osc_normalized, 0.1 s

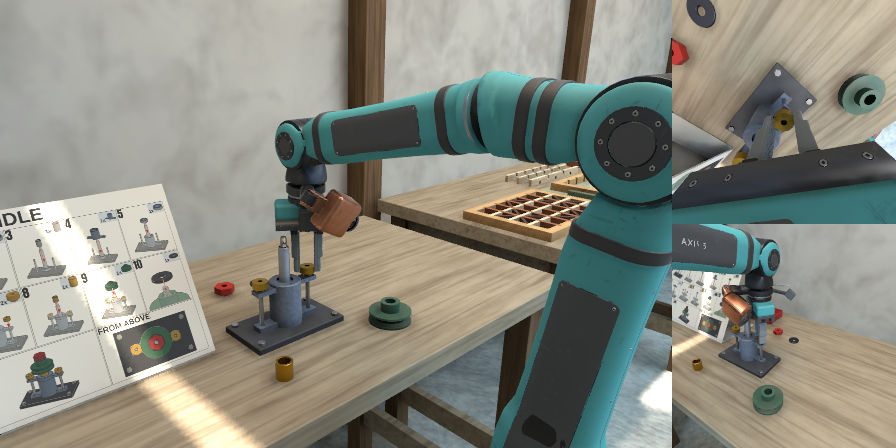R 489 69 110, 0 0 -100, -45 -89 0, 26. Base. Camera -325 541 489, 80 -52 -31, -55 -84 0

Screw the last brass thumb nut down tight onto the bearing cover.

[0.000, 0.000, 0.000, -0.001, 0.001, -0.316, 0.99, 0.000, 0.000, 0.000]
